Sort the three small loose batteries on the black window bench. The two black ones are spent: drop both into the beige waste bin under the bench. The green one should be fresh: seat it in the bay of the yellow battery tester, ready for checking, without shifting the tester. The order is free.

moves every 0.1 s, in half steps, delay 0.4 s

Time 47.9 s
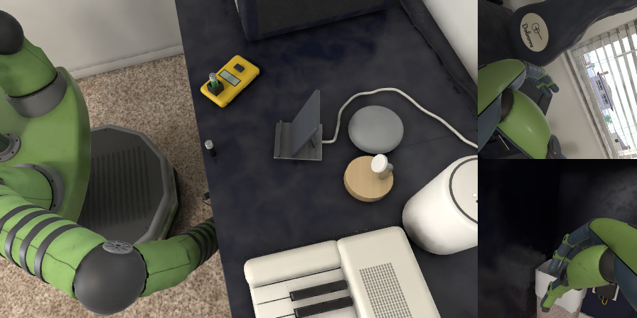C565 R488734344517574565577449538037t514515646i523566644m506567644e436624262 L459562417569492428428482433118t515527641i523390644m506390644e308554452

R420406456480478490500
R424402458483482489500
R430396458485488490500
R438392461487492489500
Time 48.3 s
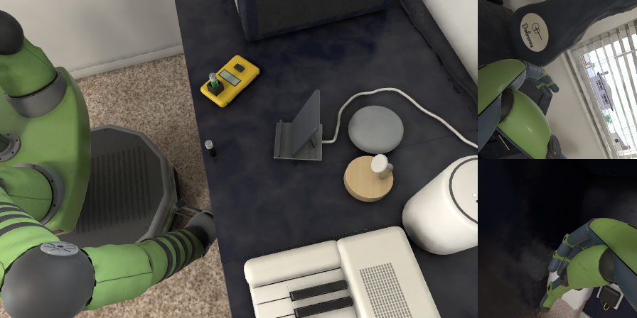C565 R471721335510581557567452557037t514515646i523566644m506567644e425603258 L459562417569492428428482433118t515527641i523390644m506390644e308554452

R448386463489498489500
R455382466491502490500
R463378468493508491500
R470376471495514492500
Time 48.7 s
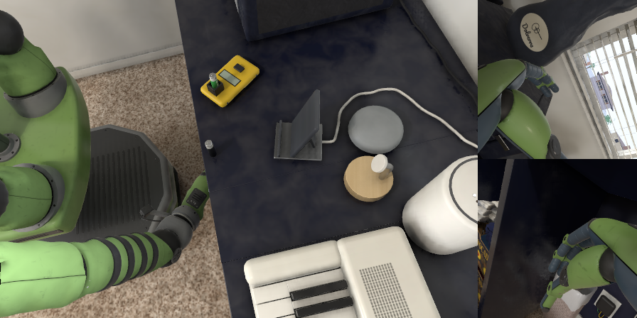C565 R457704327510587549556455569037t514515646i523566644m506567644e409582258 L459562417569492428428482433118t515527641i523390644m506390644e308554452

R482374476498520493500
R492374477500524496500
R501374481504528495500
R508374484504532495500
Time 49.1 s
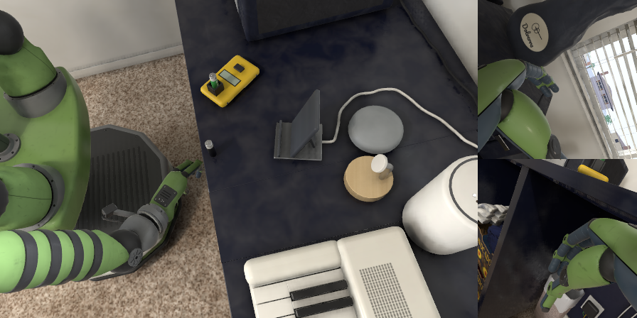C565 R449683320516589543554456572037t514515646i523566644m506567644e385563261 L459562417569492428428482433118t515527641i523390644m506390644e309554452

R514374486506534496500
R520372488506538496500
R523374490504540495500
R526376493505542493500
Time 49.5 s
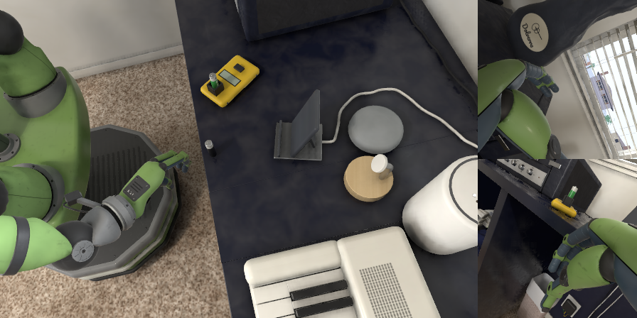C565 R447660316525588539562454563037t514515646i523566644m506567644e357553268 L459562417569492428428482433118t515527641i523390644m506390644e309554452

R527384496502542494500
R529394503500542496500e438506532
R531414510494540498500e463502529
R531438514492538499500e488498519
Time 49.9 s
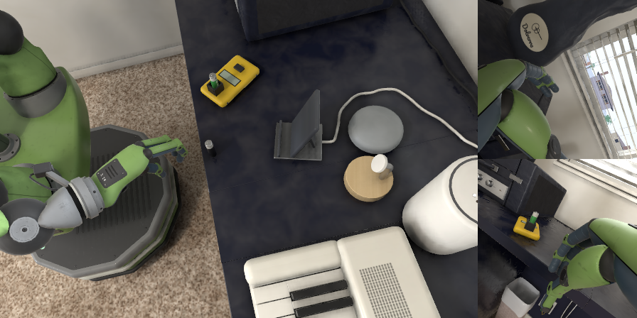C565 R451637313536586535574451546037t514515646i523566644m506567644e335551275 L459561417569492428428482433118t515527641i523390644m506390644e309554452

R531474520490532503500e518498488
R529504526490524505500e540498468
R521526529489516506500e554500461
R518530526490510505500
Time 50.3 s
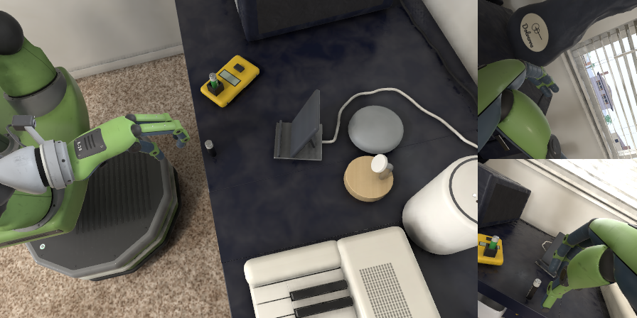C565 R457617313546586524582449525037t514515646i523566644m506567644e323552281 L459562417569492428428482433118t515527641i523390644m506390644e309554452

R509522516
R504510506497502501500
hold
hold
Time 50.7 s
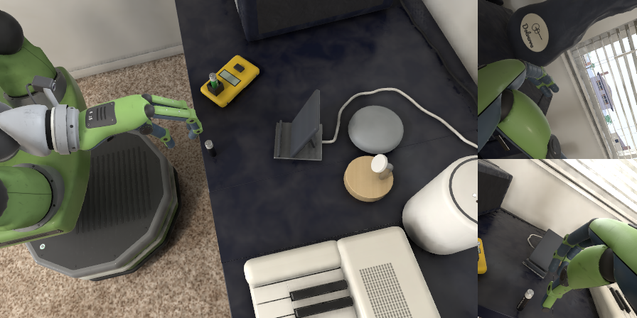C565 R463616317546588511587453514037t514515646i523566644m506567644e329551277 L459562417569492428428482433118t515527641i523390644m506390644e309554452

hold
hold
R498500499
R498502499
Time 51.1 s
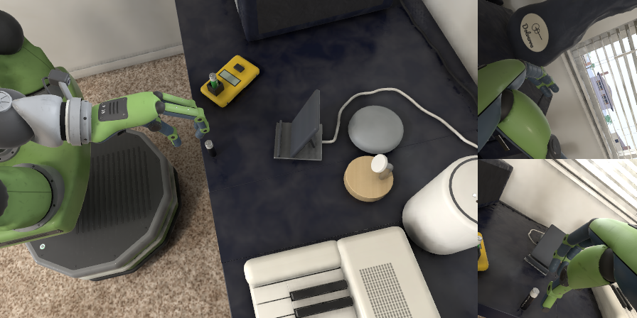C565 R464619318545589507588454513037t514515646i523566644m506567644e333551275 L459562418569492428428482433118t515527641i523390644m506390644e309554452

hold
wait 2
R507514503
R517530506499500502500
R524546509499502502500
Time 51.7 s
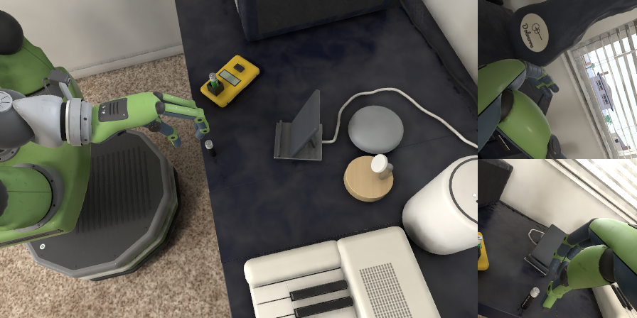C565 R464620318545589507588454513037t514515646i523566644m506567644e333551275 L459562418569492428428482433118t515527641i523390644m506390644e309554452

R525548512
R520546510
R514540508
R507536503
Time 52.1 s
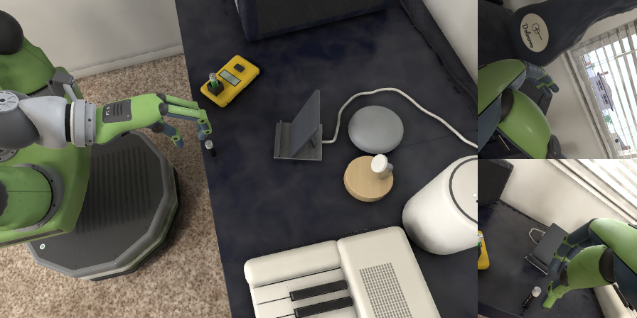C565 R465622319545589507588454514037t514515646i523566644m506567644e336551274 L459561418569492428428482433118t515527641i523390644m506390644e309554452

R506532502
R502520501
R500508500
hold
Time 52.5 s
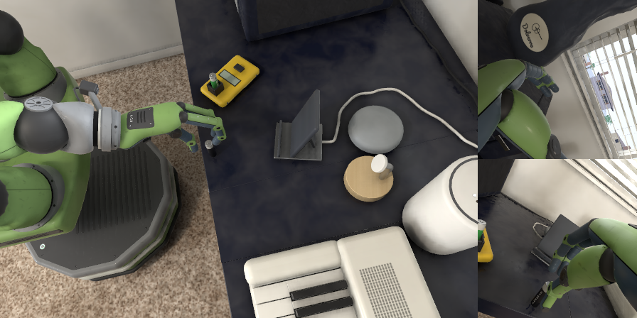C565 R470631320545589506588455513037t514515646i523566644m506567644e346551272 L459562418569492428428482433118t515527641i523390644m506390644e309554452

Rt500503500i500498500m500497500
Rt500509500i500492500m500491500
Rt500512500i500489500m500488500
Rt500512500i500488500m500488500
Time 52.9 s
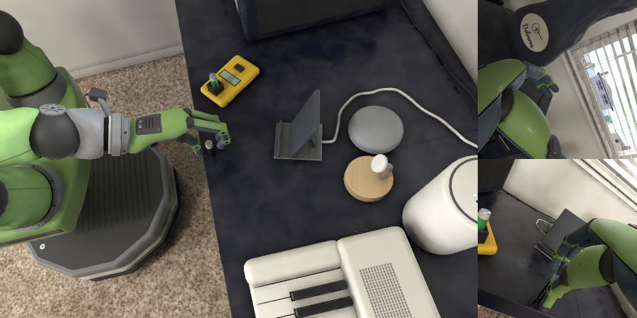C565 R470635321545589507588455513037t514515646i523566644m506567644e350551271 L459562418569492428428482433118t515527641i523390644m506390644e309554452

Rt501503500i500498499m500499499
Rt501506500i499497499m500498499
Rt501510500i499496498m500498498
hold
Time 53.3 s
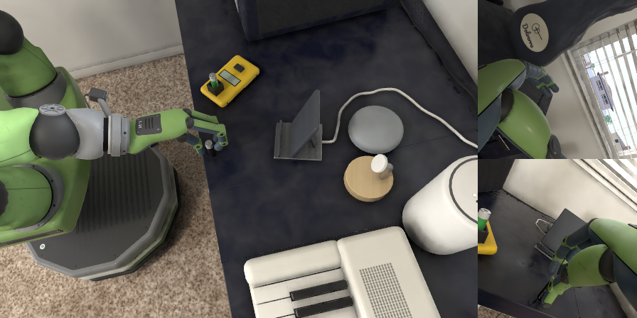C565 R470635321545589507588455513021t514523647i523559644m506559644e350551271 L459562418569492428428482433118t515527641i523390644m506390644e309554452

Rt500505500m500497499
hold
hold
R494478500
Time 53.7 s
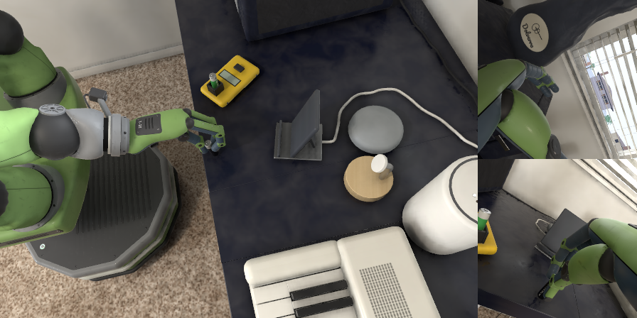C565 R470635321545589507588455513011t515529647i523554643m506555643e350551271 L459562418569492428428482433118t515527641i523390644m506390644e309554452

R489458496
R488434487502496501500
R490426477506492502500
R496438471509488504500e448496525
R503458469510488502500e466494532
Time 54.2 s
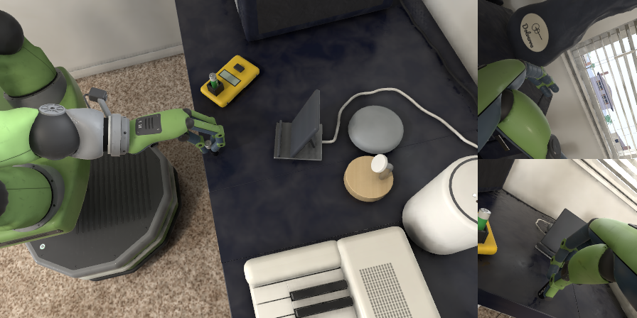C565 R470635321545589507588455513010t515529647i523554643m506554643e350551271 L459562418569492428428482433118t515527641i523390644m506390644e309554452

R510474468510488502500e484490541
R509484465510488502500e493490540
R505500459509482504500e506494517
R497518452511476504500
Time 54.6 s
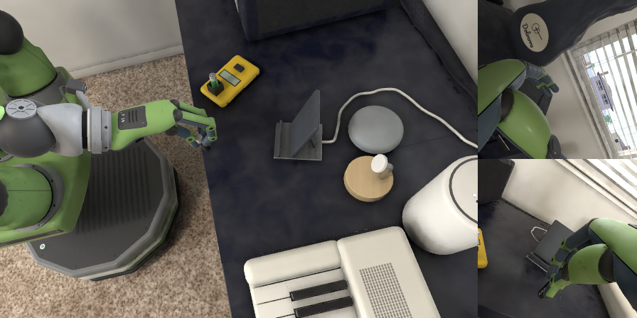C565 R468623318543590511588456515010t515529647i523554643m506554643e339551273 L459561417569492428428482433118t515527641i523390644m506390644e309554452

R486548443510466502500
R473574442508460501500
R461596446504458500500t500507500
R456602453502458501500t500508500i499496499
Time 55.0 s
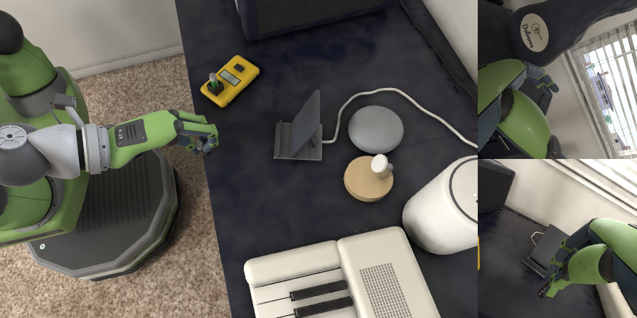C565 R470620312541589520587456520010t515529647i523554643m506554643e337549280 L459562418569492428428482433118t515527641i523390644m506390644e309554452

R455600461500462500500
R459590467500468500500m499496499
R464576476498474499500i499495498
R469570480498478499500
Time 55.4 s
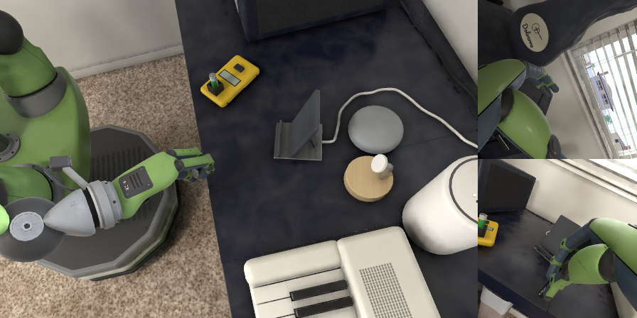C565 R466631303534588533581455537010t515529647i523554643m506554643e344550274 L459562417569492428428482433118t515527641i523390644m506390644e309554452

R472578485498478499500
R473592487501476498500
R479610494501478496500
R486622503500480496500
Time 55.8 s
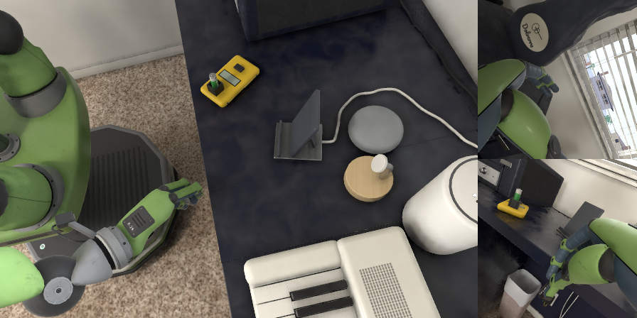C565 R458648297527588539571454554009t515530647i523553643m506554644e354552269 L459562417569492428428482433118t515527641i523390644m506390644e309554452

R498626516500488496500
R511624526502494494500
R524620537502502494500
R533616547502506494500e608588458
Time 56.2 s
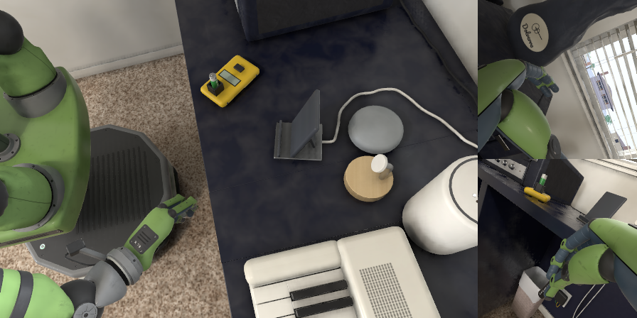C565 R453665294523588542562453563009t515530647i523553643m505554644e367557263 L459562417569492428428482433118t515527641i523390644m506390644e309554452

R541610554502512494500
R546604559503516493500
R553598563503520493500
R555594568503522493500
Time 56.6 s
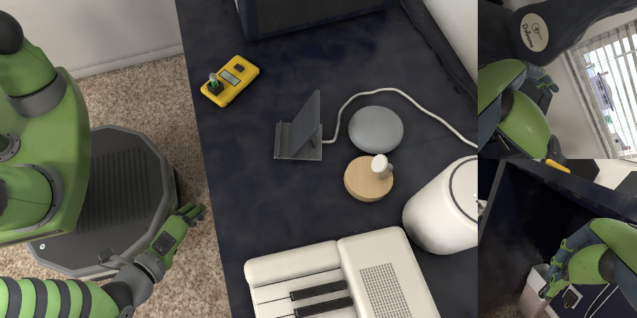C565 R454688299523586545557451566009t515530647i523553643m505554644e388569254 L459562417569492428428482433118t515527641i523390644m506390644e309554452

R561590571503524493500
R562586571504526491500
R565584575504528491500
R567582575503528493500
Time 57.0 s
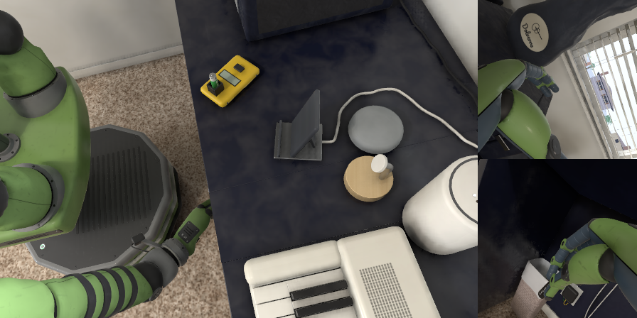C565 R463708309530585544560447560009t515530647i523553643m505554644e406586249 L459562417569492428428482433118t515527641i523390644m506390644e309553452

R571578577501528492500
R574576576501526492500
R577570577501524492500
R581566579500522494500
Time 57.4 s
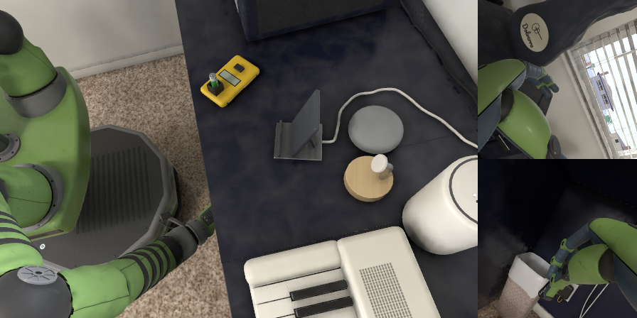C565 R475725321540582541566443549009t515530647i523553643m505554644e423606252 L459562417569492428428482433118t515527641i523390644m506390644e308553452

R587560579500520494500
R591554580500518496500
R596548580498516495500
R598542579498514495500
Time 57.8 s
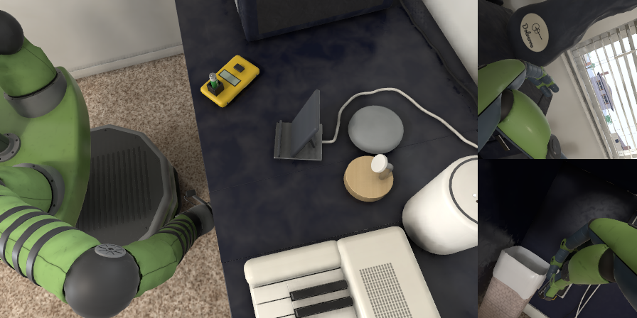C565 R489739335549580534571440537009t515530647i523553643m505554644e436626262 L459562417569492428428482433118t515527641i523390644m506390644e308553452

R601536578497512497500
R603528576499510497500
R608520576498506499500
R610514575498504499500
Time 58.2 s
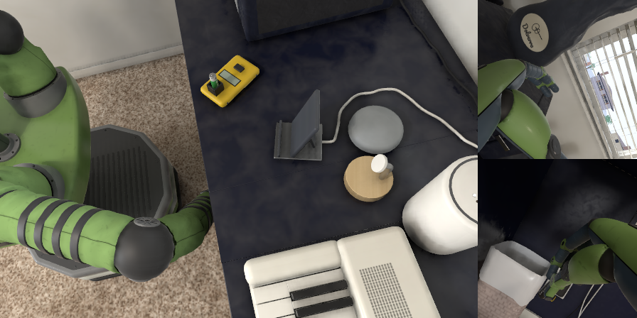C565 R506751348555579528573439530009t515530647i523553643m505554644e444641277 L459562418569492428428482433118t515527641i523390644m506390644e308553452

R613508574496502499500
R612502571496500500500
R607498567
R599494560497498501500
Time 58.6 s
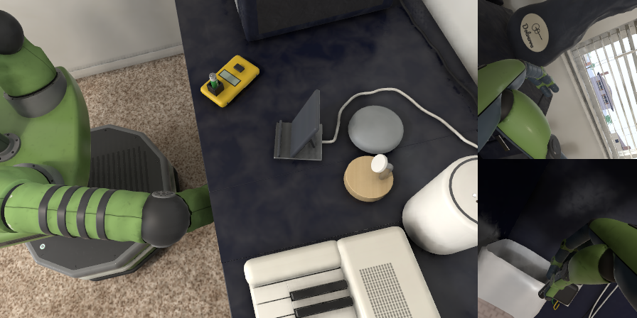C565 R524758362557579523574439526009t515530647i523553643m505554644e446653293 L459562418569492428428482433118t515527641i523390644m506390644e308553452

R580492548
R560490534498498499500
R534490517
R517490506
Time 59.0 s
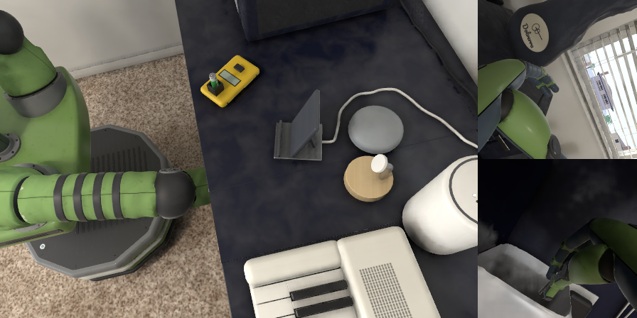C565 R544761374556580521575440528009t515530647i523553643m505554644e445663309 L459562418569492428428482433118t515527641i523390644m506390644e308553452

hold
hold
hold
hold
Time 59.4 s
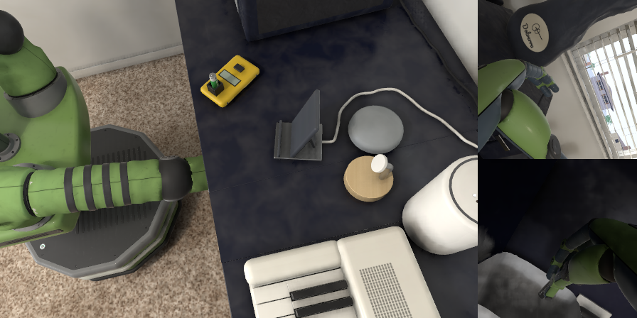C565 R556761381555581520575441530009t515530647i523553643m505554644e441674321 L459562418569492428428482433118t515527641i523390644m506390644e308553452

hold
R500494500
hold
R500494500
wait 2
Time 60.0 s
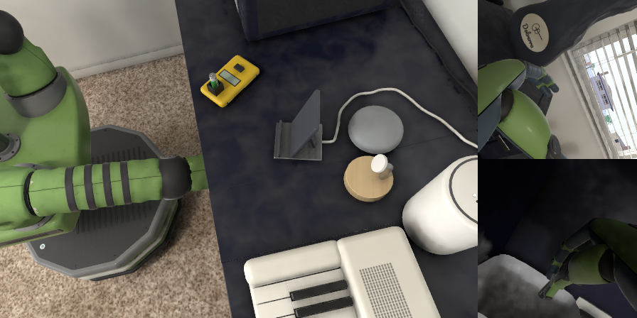C565 R557760382556581520575441530009t515530647i523553643m505554644e441675322 L459562418569492428428482433118t515527641i523390644m506390644e308553452

Rt500504499i500498499m500498499
Rt500499500i500499500m500499500
Ri500501500m500501500
Rt500499501i500502500m500502500
Rt500498501i500503500m500503500
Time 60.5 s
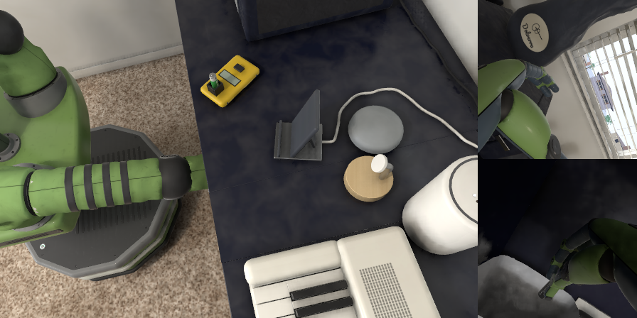C565 R557760382556581520575441530009t515530647i523553643m505554644e441675322 L459562418569492428428482433118t515527641i523390644m506390644e308553452

Rt500497500i500503500m500503500
Rt500494500i500505500m500506500
hold
Ri500503501
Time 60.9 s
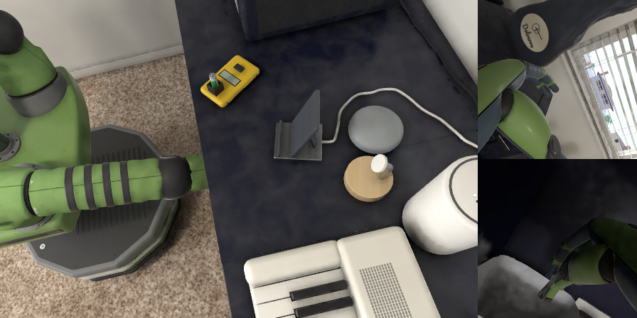C565 R557760382556581520575441530012t514528647i523554643m505555644e441675322 L459562418569492428428482433118t515527641i523390644m506390644e308553452

Rt500498499
R489498500502498501500t501493499i500507500m501506500
R472498500503494503500t501488499i500512500m501511500
R449496499504490506500t500484499i500516500m500515500
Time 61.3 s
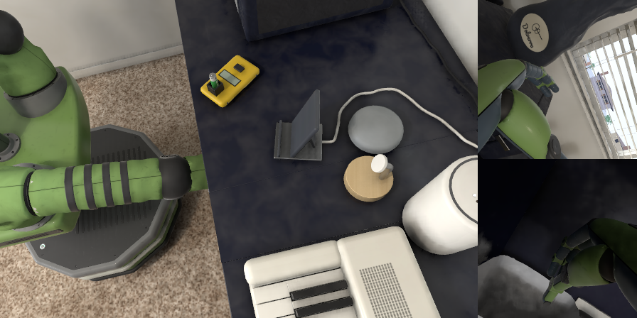C565 R557760382556581520575441530022t514523647i523559643m505561644e441675322 L459562418569492428428482433118t515527641i523390644m506390644e308553452

R425496499506484507500t500482498i500517500m500516500e523444434
R406496500507480509500e523444425
R392496501508478512500m500506500e516444420
R390494502508476512500
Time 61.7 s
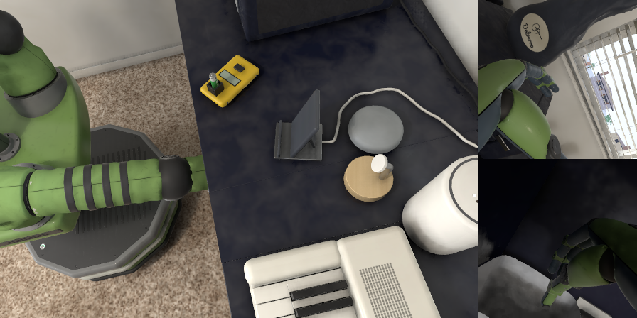C565 R555760382555581522575441530036t515516646i523567644m506567644e442673320 L459562418569492428428482433118t515527641i523390644m506390644e308553452

R396496503508478512500
R411498502506480511500
R430498503505484510500
R455498500
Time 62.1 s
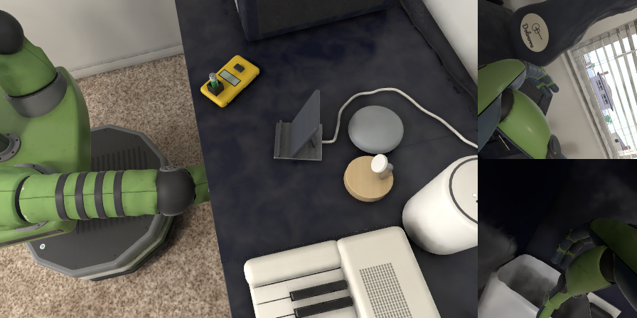C565 R539760383548582530574443536069t515499645i523583644m506583644e445662307 L459562418569492428428482433118t515527641i523390644m506390644e308554452

R476498501501494503500
hold
hold
hold
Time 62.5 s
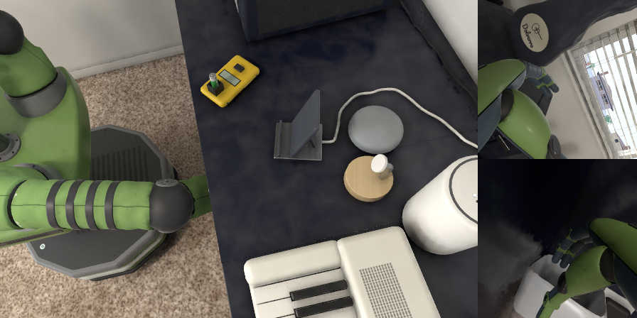C565 R522759384539584539573447543070t515498645i523584644m506583644e446656298 L459562418569492428428482433118t515527641i523390644m506390644e308554452

hold
hold
R500500500
hold
hold
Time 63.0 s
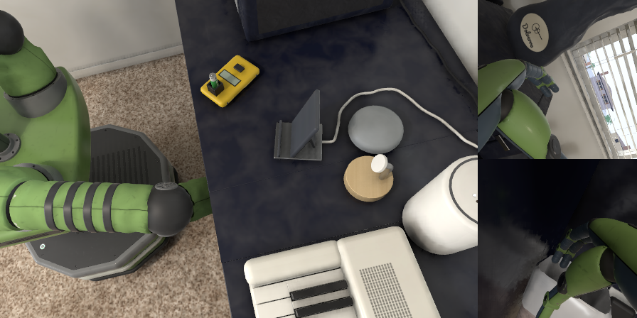C565 R519759384537584540573447544070t515498645i523584644m506583644e446655297 L459562418569492428428482433118t515527641i523390644m506390644e308554452

hold
hold
hold
hold
hold
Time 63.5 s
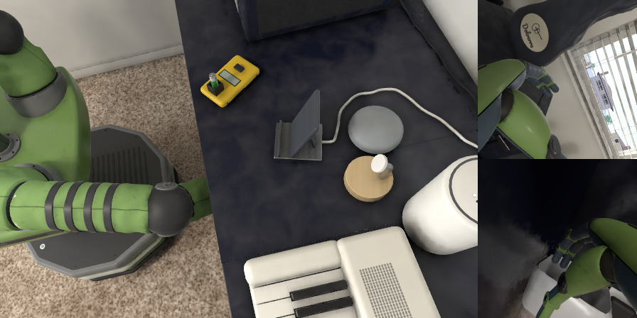C565 R519760384536584540573447544070t515498645i523584644m506583644e446656297 L459562418569492428428482433118t515527641i523390644m506390644e308554452

hold
hold
hold
hold
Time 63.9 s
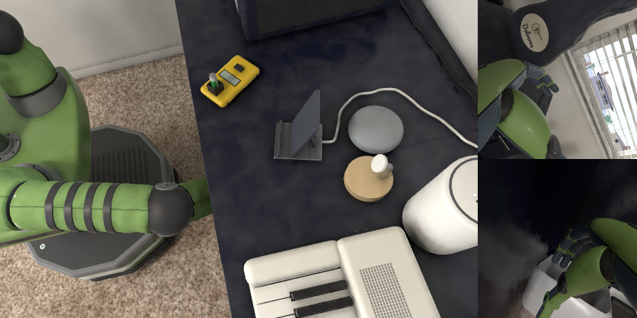C565 R519760384536584540573447544070t515498645i523584644m506583644e446656297 L459562418569492428428482433118t515527641i523390644m506390644e308554452

hold
